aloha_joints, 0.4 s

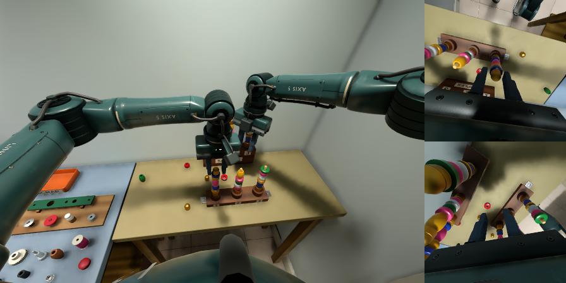R joints 102 13 -114 65 -63 77 79, 543 -63 949, -9 7 -99, -55 -84 0, 33. L joints 87 20 -88 99 -93 92 -89, 424 29 948, 0 1 -100, -21 98 1, 33. Torso joints 393. Base. Camera 113 9 1329, 75 8 -65, 11 -99 0
[1.513, 0.356, -1.538, 1.735, -1.619, 1.598, -1.550, 0.30, 1.776, 0.226, -1.990, 1.143, -1.107, 1.342, 1.381, 0.30, 0.393, 0.000, 0.000, 0.000]

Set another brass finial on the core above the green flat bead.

[1.520, 0.358, -1.532, 1.737, -1.611, 1.605, -1.549, 0.30, 1.773, 0.164, -1.990, 1.146, -1.075, 1.293, 1.659, 0.30, 0.393, 0.000, 0.000, 0.000]
